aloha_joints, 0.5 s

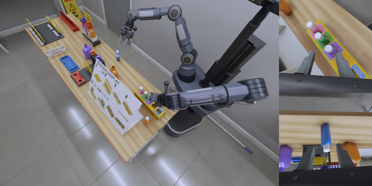R joints 54 25 16 66 12 65 -75, 504 -545 140, 52 25 -82, -44 90 0, 46. L joints -11 30 4 85 14 59 64, 514 23 150, 5 -59 -81, -83 43 -36, 46. Torso joints 414. Base. Camera 782 328 841, -25 -46 -85, -91 41 5
[-0.187, 0.532, 0.077, 1.477, 0.253, 1.029, 1.117, 0.41, 0.940, 0.440, 0.281, 1.147, 0.213, 1.128, -1.308, 0.42, 0.414, 0.000, 0.000, 0.000]

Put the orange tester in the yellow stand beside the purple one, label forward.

[-0.045, 0.553, 0.195, 1.355, 0.172, 1.170, 0.509, 0.41, 0.940, 0.441, 0.281, 1.147, 0.213, 1.128, -1.308, 0.42, 0.414, 0.000, 0.000, 0.000]
